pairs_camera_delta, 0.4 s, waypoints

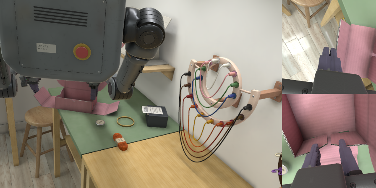R -277 12 1418, -15 89 43, 7 -42 90, 38. L -619 -23 1419, 3 69 73, 99 5 -9, 2. Base. Camera 722, 13 -90 -42

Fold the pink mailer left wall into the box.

R: position x=+2 y=+11 z=+2 rotation rx=-0.8 ry=+0.1 rz=+0.0 grip=+1 | L: position x=+41 y=+15 z=+5 rotation rx=-1.8 ry=+10.4 rz=-9.4 grip=-2 | base forward=+0 left=+0 turn_left=+0.0
